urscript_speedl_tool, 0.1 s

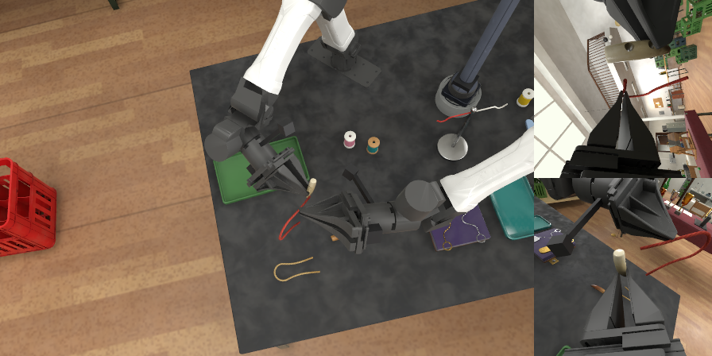R -22 915 333, 59 32 -74, -58 -47 -67, 11. L -23 863 273, -97 -22 -14, -10 82 -57, 3. Camera 1128, -10 93 37, 99 11 0

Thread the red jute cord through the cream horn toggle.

speedl(in_tool([0.000, 0.000, 0.000, 0.00, 0.00, 0.00]), a=5) # right
rq_move(229) # right
speedl(in_tool([0.000, 0.000, 0.000, 0.00, 0.00, 0.00]), a=5) # left
rq_move(247) # left
